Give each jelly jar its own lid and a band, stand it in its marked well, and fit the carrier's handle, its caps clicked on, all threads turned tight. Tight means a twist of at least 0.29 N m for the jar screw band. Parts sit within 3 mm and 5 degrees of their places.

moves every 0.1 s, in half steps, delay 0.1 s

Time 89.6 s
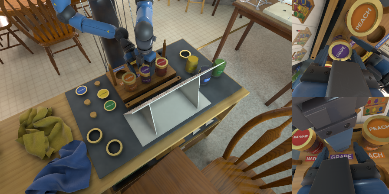C557 R490663396548562437420500439081e388609457 L494653391500600500422500562071e494602471

L498506502500598500500
L498506502500596500500
L498508502500596500500
R505504492 L498508504500584500500
R515508483 L498506504500566500500
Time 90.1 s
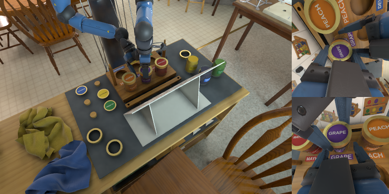C557 R490663396548562437420500439081e388609457 L494653391500600500510500599071e493602471

R520510478 L498506504502540502500
R520512476 L500508504502516502500
R514508481
R509504489500500500460
R506502496500500500460
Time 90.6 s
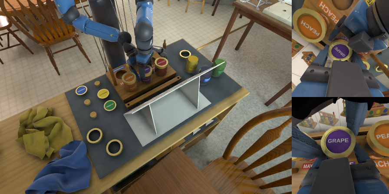C557 R495665390548562437420500439081e394610455 L494653391500600500541500591071e494602471

R502502498500500500460
hold
hold
R502498502500500500490
R504498502500500500490
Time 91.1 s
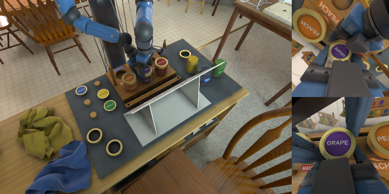C557 R495666389547562437420500440073e395610455 L494653391500600500541500591071e494602471

R504498502500500500490
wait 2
L500506504
L500504504502508500500
L500504504502518500500
L500502504502534500500
L500502504500548500500
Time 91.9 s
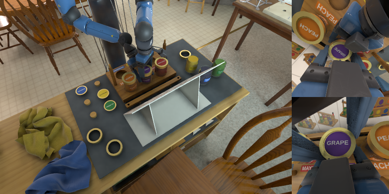C557 R495666389547562437420500440073e395610455 L494653391500600500550500586071e494602471

L500502504500552500500
L500502504502550500500
L500502504502546500500
L500502504502538500500
L500502504500526500500
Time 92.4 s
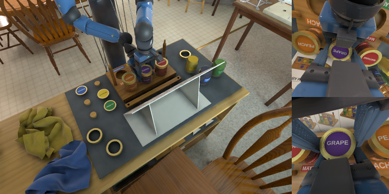C557 R495666389547562437420500440073e395610455 L494653391500600500581500559071e494602471

hold
L500502504502506500500
hold
R500500500500500500500 L500500500500500500500
hold
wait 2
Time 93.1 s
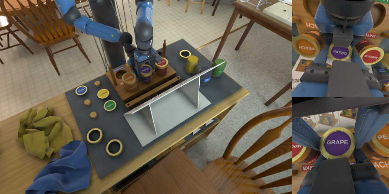C557 R495666390547562437419500441072e395610455 L494653391500600499586500551071e494602471

R500500500500500500510 L500500500500500500513
R500500500500500500509
hold
hold
hold
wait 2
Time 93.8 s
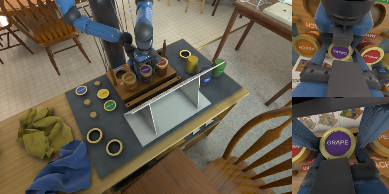C557 R495666390547562437419500441081e395610455 L494653391500600499586500551084e493602471

hold
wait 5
R497494506500498500500 L500492502500502500500
R491488513 L500478502502504500500
R480482524500498500500 L497468494502488500500
R471474537 L494462482500466500500
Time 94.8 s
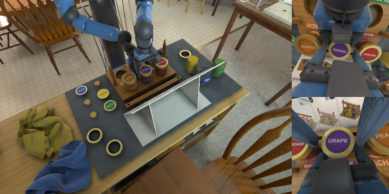C557 R494665391547562437420500440081e394610455 L494651391500600500587500550084e494602471

R465472541 L489464471500444500500
R461474539500502500500 L485468463500424500500
R448480531500510500500 L481476464500416500500
R429490520500518498500 L477482466500414500500
R422498499498522500500 L472490472500414500500
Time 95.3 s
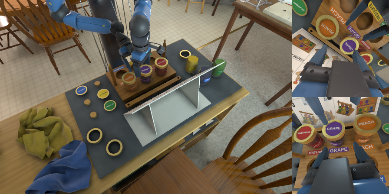C557 R481658402544562435417500444081e380608458 L490642382500600500538500593084e492597462

R427502472498524500500 L468494479498414500500
R452502450500522500500 L465502485498414500500
R481496437500518500500 L463508491500414500500
R501502442500512500500 L464516497500414502500
R512518455 L464520499500414502500
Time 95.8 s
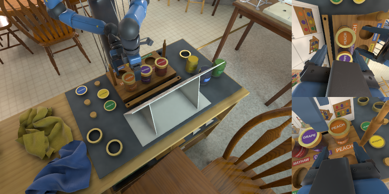C557 R468658391531562428408500461081e376606462 L480642378500600500457500590084e488594457

R513526467 L466526501502422500500
R510522477 L468532503500434500500
R505512486500502500500 L478534504500456500500
L492534503500482500460
R502500500 L500522500498496500460
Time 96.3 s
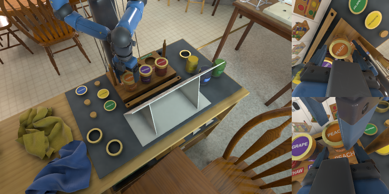C557 R470663384530562427407500462081e383608462 L473650378500600501415500552084e485594457

L500508500500500500460
L500500500500502500460
L500498500500502500460
L500498500500500500490
L500498500500500500490
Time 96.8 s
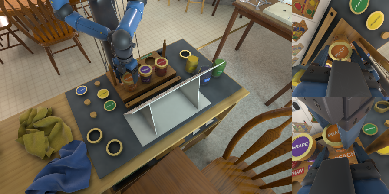C557 R471663384529562427407500463081e384608461 L473653378500600500414500551070e485594457

L500498500500500500490
hold
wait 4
L500502500500506500500
L500504500500516500500
L500506500500532500500
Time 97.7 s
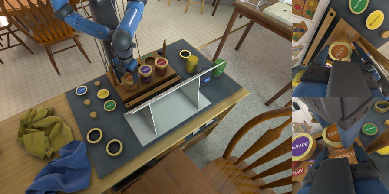C557 R470663384530562427407500463081e384608461 L473653378500600500415500552070e485593457

L500506500500552500500
L500506500500572500500
L498506500500588500500
L498506502500594500500
L498506502500596502500
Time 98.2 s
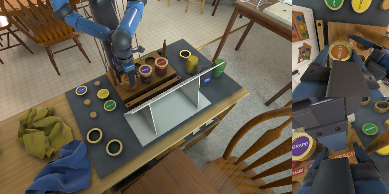C557 R470663384530562427407500463081e384608461 L473653378500600500456500590070e485593457

L498506502500598502500
L500506502500596500500
R501502492 L500506502500586500500
R508508481 L500506504500570500500
R512510473 L500506504500546500500
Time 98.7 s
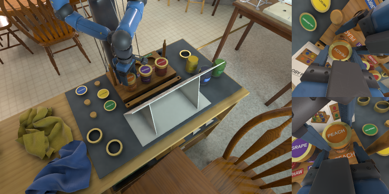C557 R471663383530562427407500463081e384608461 L473653378500600500542500591070e485593457

R512510473
R510508477
R507506483500500500460 L500506504500502500500
R505502492500500500460
R502500498500500500460
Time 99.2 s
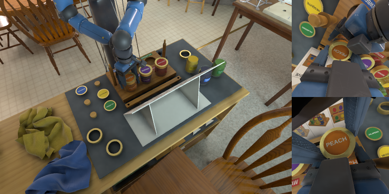C557 R474666376530562427407500463081e390610460 L473653378500600500559500580070e485594457

hold
hold
R502500502500500500460
R502500502500500500490
R502500502500500500490
R502500502500500500490
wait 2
L500504502502506500500
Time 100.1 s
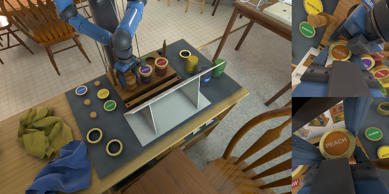C557 R473666376529562427407500463073e390610459 L473653378500600500560500580070e485594457

L500502502502516500500
L500502504500530500500
R502500502 L500502504500544500500
L500502504502552500500
L500502504502552500500
